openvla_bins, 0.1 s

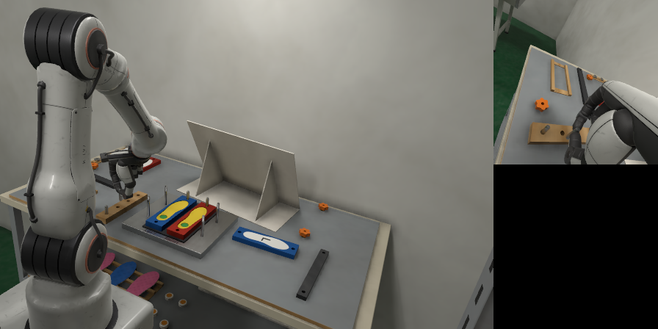R -392 93 1186, -15 88 45, -59 -44 67, 0, tips 24 53 154, 26 78 156, 9 65 88, -14 61 79, -31 60 71. Base. Camera 683, 11 -91 -39

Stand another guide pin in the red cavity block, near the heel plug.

140 133 114 128 123 126 0 128 130 127 128 126 127 128 128 128 128 128 128 128 128 128 128 128 128
